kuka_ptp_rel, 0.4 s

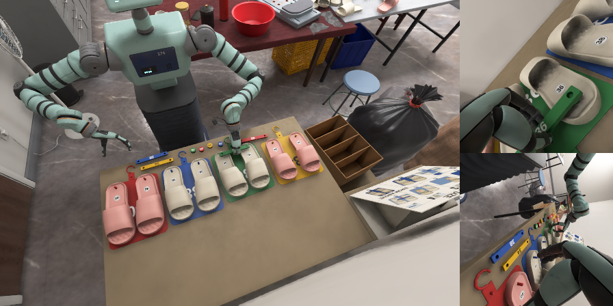R joints 5 78 -1 133 103 -55 -48, 399 -260 926, 54 1 -84, -1 100 0, 81, tips 12 -13 102, 18 92 103, 4 92 104. L joints 34 52 -30 116 59 -93 78, 506 235 841, 0 -1 -100, -100 1 0, 13, tips 13 -24 105, 17 -50 105, 4 -49 106. Torso joints 221. Base. Camera 993 46 1715, -48 16 -86, 32 95 0

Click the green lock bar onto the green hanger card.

L: PTP_REL {A1 -0.62, A2 0.14, A3 -0.03, A4 0.26, A5 -0.51, A6 0.47, A7 -0.08}
L: GRIP(17.3)
L: SET_thumb({thumb_x 0.1, thumb_y 14.0, thumb_z 3.1})
L: SET_index({index_x 0.2, index_y -8.9, index_z 2.0})
L: SET_middle({middle_x -0.1, middle_y -7.7, middle_z 2.1})
